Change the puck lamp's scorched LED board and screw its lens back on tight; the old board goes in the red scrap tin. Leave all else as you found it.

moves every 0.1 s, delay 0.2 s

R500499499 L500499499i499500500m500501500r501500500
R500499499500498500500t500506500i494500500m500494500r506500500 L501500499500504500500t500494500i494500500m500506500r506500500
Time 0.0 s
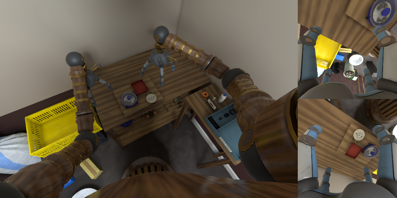C560 R515690413500600500402500482195t500390679i609500679m500609679r391500679e593628344 L406704386500600500598500518196t500610679i610500679m500390679r390500679e426666288

R500499498500495500500t500512500i489500500m500489500r511500500 L504500499500510500500t500488500i488500500m500512500r512500500
R500499498500494500500t500511500i489500500m500489500r511500500 L508500499500516500500t500489500i489500500m500512500r512500500
R500499498501493500500t500509500i489500500m500489500r511500500 L513501500500521500500t500491500i489500500m500511500r511500500
R500499499501491500500t500506500i489500500m500489500r511500500 L519502500500524500500t500494500i489500500m500511500r511500500
R499499499500488500500t500505500i489500500m500489500r511500500 L525502501500524500500t500495500i489500500m500511500r511500500
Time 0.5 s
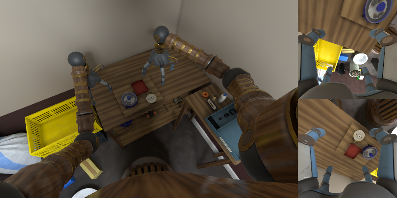C560 R515690413500600500403500475176t500402679i598500679m500598679r402500679e594627345 L409704386500600500600500499176t500598679i597500679m500403679r403500679e426666288

R499499499500487500500t500505500i489500500m500489500r511500500 L530503502501524499500t500494500i489500500m500511500r511500500
R500499499500487500500t500507500i489500500m500489500r511500500 L535504503500524499500t500493500i489500500m500511500r511500500
R500499499500487500500t500508500i489500500m500489500r511500500 L539506503500524500500t500492500i489500500m500511500r511500500
R500499498500486500500t500508500i489500500m500489500r511500500 L540506503501524500500t500492500i489500500m500511500r512500500
R500499498500486500500t500508500i489500500m500489500r511500500 L538507502500523499500t500491500i489500500m500512500r512500500
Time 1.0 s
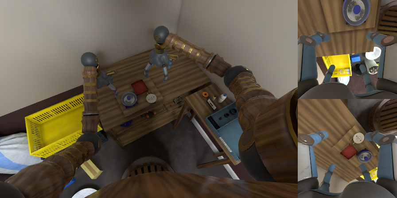C560 R515690414500600500412500453149t500412679i581500679m500581679r419500679e595625346 L425706388500600500589500454149t500588679i581500679m500419679r419500679e429667287

R500498499500487500500t500509500i489500500m500489500r511500500 L537508502500523499500t500491500i488500500m500512500r512500500
R499498499500487500500t500509500i488500500m500488500r512500500 L533510502501524500500t500491500i488500500m500512500r512500500
R499499499500487500500t500509500i488500500m500488500r512500500 L530510502501524500500t500491500i488500500m500512500r512500500
R499499498500487500500t500509500i488500500m500488500r512500500e500492505 L527511501500524499500t500490500i488500500m500512500r512500500
R499499498500487500500t500511500i487500500m500487500r513500500 L523511501500524499500t500488500i488500500m500512500r512500500
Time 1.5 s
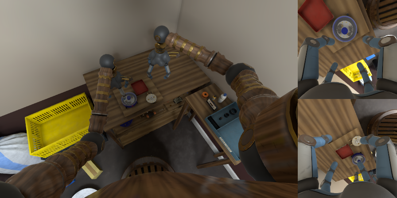C560 R515690413500600500428500431119t500426679i565500679m500565679r435500679e596623347 L446712389499600500558501419118t500574679i564500679m500436679r437500679e432667288

R500499499501487500500t500512500i487500500m500487500r513500500 L519512501500524499500t500488500i494500500m500506500r506500500
R499499499500487500500t500512500i487500500m500487500r513500500 L516513500500524500500t500488500i495500500m500505500r505500500
R499499498500487500500t500513500i487500500m500487500r513500500 L513514500501523500500i499500500m500501500r501500500
R499499498500487500500t500513499i487500499m500487499r513500499 L509514500501523499500t500495498i489500497m500511497r511500497
R500499499500488500500t500513499i494500499m500494499r506500499 L505514499500524499500t500497500i498500500m500501500r501500500
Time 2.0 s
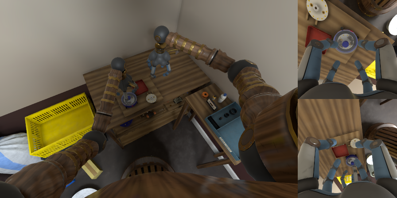C560 R515690414500600500448500415083t500443679i546500679m500546679r454500679e597619348 L458719390499600500515500401088t500556679i552500679m500449679r449500679e434666289

R499498499500490500500t500513500i494500500m500494500r506500500 L502514499500524500500t500497499i496500499m500504499r503500499
R499498499500492500500t500512500i496500500m500496500r504500500 L500511499500520500500t500490498i490500497m500510497r509500497
R499499499501493500500t500501500i496500499m500496499r504500499 L500507499501515499500t500498501i503500501m500497501r497500501
R500499498501496500500t500507496i485500494m500485494r515500494 L499504498501510499500t500500501
R500499498t500501500i499500500m500499500r501500500 L499501498i508500502m500492502
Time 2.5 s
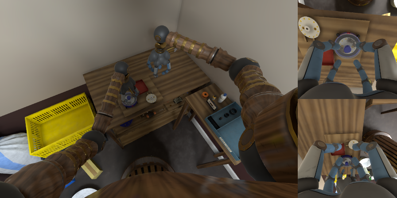C560 R515690414500600500466500406052t500463679i535500679m500535679r465500679e598617349 L460727390500600500473500404070t500547677i542500677m500458677r458500677e433666289

Rt500508498i492500497m500492497r508500497
Rt500512496i488500494m500488494r512500494
Rt500499501i505500502m500505502r495500502
Rt500496503
R499499498
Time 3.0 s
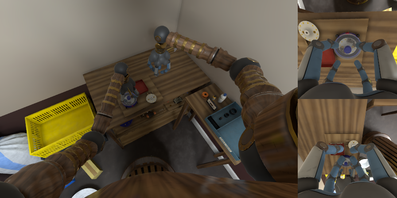C560 R515690414500600501468500405029t500473675i521500673m500521673r479500673e598617349 L460727390500600500467500406080t500550679i550500679m500451679r451500679e433666289

R498498497 L499498497
R498498497
hold
hold
L498506499t500497500i497500500m500503500r503500500
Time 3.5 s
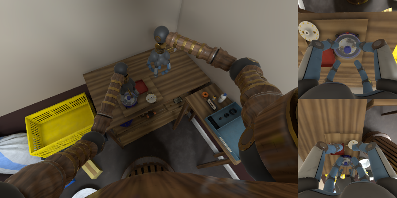C560 R515689413500600501468500405048t500466679i533500679m500533679r467500679e598617349 L460727390500600500467501406080t500550679i550500679m500451679r451500679e433666289

L498512499t500492500i492500500m500508500r509500500
L498516498t500488500i488500500m500512500r513500500
L498516498t500488500i488500500m500512500r513500500
L499512499t500488500i488500500m500512500r513500500
L499507499t500488500i488500500m500512500r513500500
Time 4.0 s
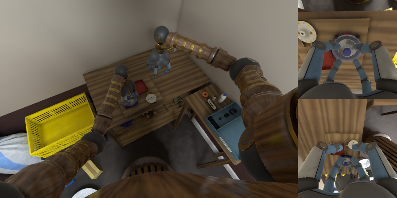C560 R515689413500600500468500405048t500466679i533500679m500533679r467500679e598617349 L460733390500600500467500406062t500540679i541500679m500459679r460500679e433667288

L499503499t500488500i488500500m500512500r513500500
Lt500488500i487500500m500513500r513500499
L500500498500499500500t500494500i489500500m500508500r507500499
L500501498500497500500t500495499i494500499m500503499r505500499
L499502498500491500500t500497498i495500497m500507497r506500497
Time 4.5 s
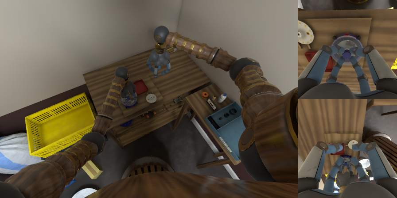C560 R515689413500600500468500405048t500466679i533500679m500533679r467500679e598617349 L460736390500600500467500406027t500522679i524500680m500475680r478500680e433667288

L499503498500484500500t500491495i488499492m500514492r514500492
L499503499500477500500t500487493i481499489m500521489r521501489
L499502498500472500500t500486492i480498488m498522488r521502488
L499501498500467500500i479496489m496521489
L500501498500462500500i479495489m495521489r520504489
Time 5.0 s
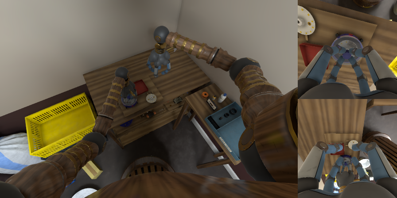C560 R515689413500600501468500405048t500466679i533500679m500533679r467500679e598617349 L460737390500600500495500400024t500520678i523503679m503477679r480498678e434667288

L499500499500459500500m494521489r520505489
L499499499499458500500i480495489
L499499499500461500500
L498498499500468500500
L498498498500481499500m499520489r520501489
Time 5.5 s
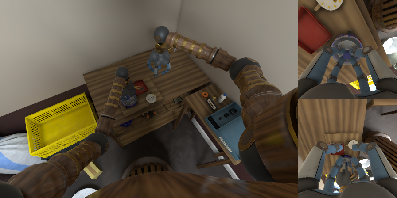C560 R515690413500600500468500405048t500466679i533500679m500533679r467500679e598617349 L460736390500600500563500423023t500520678i522500679m499478679r480501679e437667287

hold
hold
L499498499500500500500t500490495i485499492m500515492r516500492
Lt500497499i495500498m500505498r506500498
L499496499499500501500t500501500i501500500m500499500r499500500
L499494499499501501500t500501500m500499500r499500500
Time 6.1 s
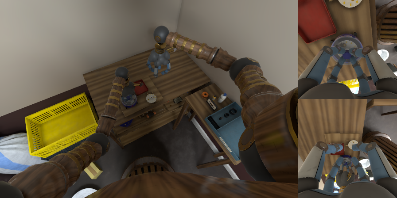C560 R515689413500600500468500405048t500466679i533500679m500533679r467500679e598617349 L460736390500600500580500440024t500521679i522500679m499478679r479501679e438667287

L498493498499501501500t500501499i501499499m500499499r499500499
L497493496498501502500t500502499i501499499m500498499r498500499
L496496494497501502500t500505499i504500499m500495500r493500500
L496500494498500502500t500511500i511500499m500489500r488499500
L497504495498500501500t500515500i517500498m500485500r484499500
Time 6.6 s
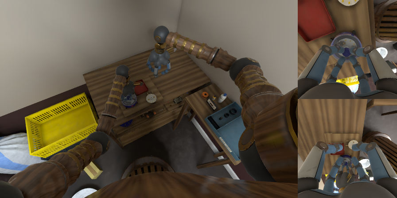C560 R515689413500600500468500405048t500466679i533500679m500533679r467500679e598617349 L459734389497600497579500439029t500524678i527500679m499475678r477501679e439666288

L496505496497500501500t500517500i522500498m501482500r482499500
L489503501497500502500t500518500i524500499m501481500r481500500
L480500505t500518501i517500501m501481501r481500501
L469499500t500515500i512500501m500485500r484500500
L461500488t500509500i507500502
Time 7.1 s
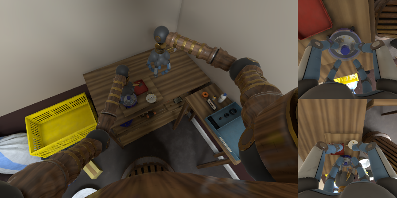C560 R515689413500600501468500405048t500466679i533500679m500533679r467500679e598617349 L455736389494600492579500439075t500547678i553500677m500453678r454500679e438665291

L466500471i505499502m500495500
L479501457
L501501453i501499501
L523502458
L539502476498500502500i499500500
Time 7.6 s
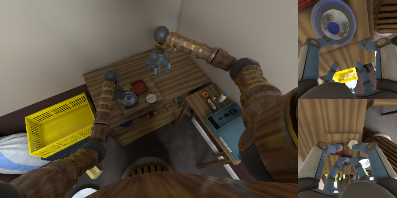C560 R515689413500600500468500405048t500466679i533500679m500533679r467500679e598617349 L441735376495600494580500439099t500559679i563500679m500441679r441500679e434671279

L546501497i498501500
L540502519i497502500
L527502535
L505501542e500479549
L483500540i504502501
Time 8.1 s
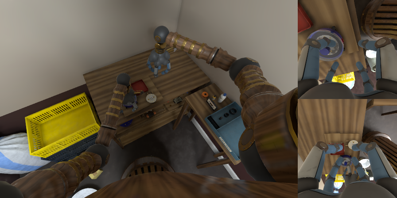C560 R515690414500600500468500405048t500466679i533500679m500533679r467500679e598617350 L459735375493600493580501440099t500559679i558499678m500440679r440500679e438672276

L463500526
L455501507i506499501
L458501483
L468501465i507496502
L488501455i505496502
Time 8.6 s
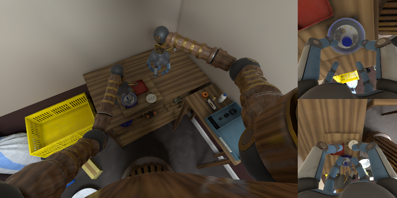C560 R515690413500600500468500405048t500466679i533500679m500533679r467500679e598617349 L446735387494599492579500439099t500559679i558504678m500440679r440500679e435665290

L509501454i502495501
L530502466
L544502483i499500500
L545502506i498501500
L537502526i498503500
